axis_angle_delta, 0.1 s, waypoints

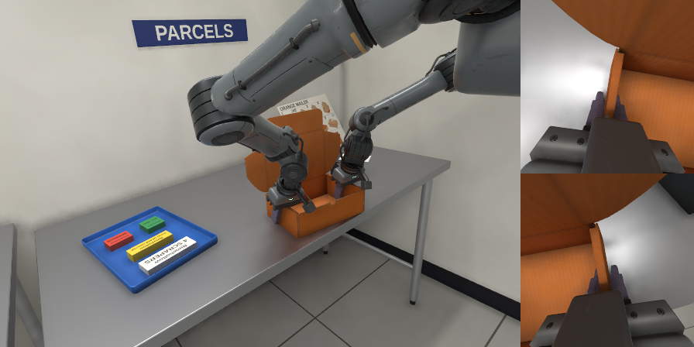R 524 -103 22, 39 -6 -92, -4 -100 5, 15. L 533 149 23, 41 3 -91, -4 -100 -5, 16. Base. Camera -153 585 490, 81 -46 -36, -52 -85 -9

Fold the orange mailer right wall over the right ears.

right position: -0.4 0.1 0.4; rotation: 0.95 -0.32 0.07 1.7; gripper: 2.8
left position: -0.3 0.2 0.3; rotation: -0.99 0.03 -0.13 2.1; gripper: 2.8
base: 0.0 0.0 0.0
